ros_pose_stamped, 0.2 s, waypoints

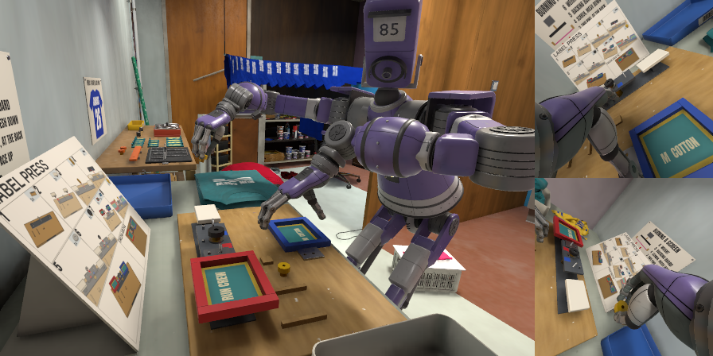R 600 -225 201, 35 -2 -94, 81 50 29, 17, tips 15 29 124, 24 61 125, 6 60 125, -10 43 56. L 501 75 88, 1 0 -100, -97 26 -1, 96, tips 15 29 113, 22 -123 113, 4 -124 114, -13 -124 110. Base. Camera 916 589 390, -53 -80 -29, -84 54 3
right_pose: {position: {x: 0.5998, y: -0.2248, z: 0.2005}, orientation: {x: 0.491, y: 0.853, z: 0.079, w: 0.157}}
right_gripper: {position: 0.0166}
right_thumb: {thumb_x: 0.0153, thumb_y: 0.0288, thumb_z: 0.1241}
right_index: {index_x: 0.0237, index_y: 0.0609, index_z: 0.1251}
right_middle: {middle_x: 0.0055, middle_y: 0.0599, middle_z: 0.1251}
right_ring: {ring_x: -0.0101, ring_y: 0.0431, ring_z: 0.0555}
left_pose: {position: {x: 0.5009, y: 0.0750, z: 0.0879}, orientation: {x: -0.610, y: 0.792, z: -0.003, w: 0.004}}
left_gripper: {position: 0.0960}
left_thumb: {thumb_x: 0.0153, thumb_y: 0.0295, thumb_z: 0.1131}
left_index: {index_x: 0.0216, index_y: -0.1229, index_z: 0.1131}
left_middle: {middle_x: 0.0041, middle_y: -0.1237, middle_z: 0.1144}
left_ring: {ring_x: -0.0126, ring_y: -0.1240, ring_z: 0.1102}
base: {forward: 0.0000, left: 0.0000, turn_left: 0.000}

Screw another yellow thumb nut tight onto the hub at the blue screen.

right_pose: {position: {x: 0.5998, y: -0.2249, z: 0.2006}, orientation: {x: 0.491, y: 0.853, z: 0.079, w: 0.157}}
right_gripper: {position: 0.0018}
right_thumb: {thumb_x: 0.0156, thumb_y: 0.0487, thumb_z: 0.1174}
right_index: {index_x: 0.0221, index_y: 0.0521, index_z: 0.1223}
right_middle: {middle_x: 0.0053, middle_y: 0.0483, middle_z: 0.1195}
right_ring: {ring_x: -0.0101, ring_y: 0.0423, ring_z: 0.0562}
left_pose: {position: {x: 0.4601, y: 0.0568, z: 0.0826}, orientation: {x: -0.609, y: 0.793, z: -0.001, w: 0.001}}
left_thumb: {thumb_x: 0.0155, thumb_y: 0.0296, thumb_z: 0.1122}
left_index: {index_x: 0.0215, index_y: -0.1230, index_z: 0.1130}
left_middle: {middle_x: 0.0041, middle_y: -0.1241, middle_z: 0.1144}
left_ring: {ring_x: -0.0125, ring_y: -0.1232, ring_z: 0.1109}
base: {forward: -0.0001, left: 0.0001, turn_left: 0.000}
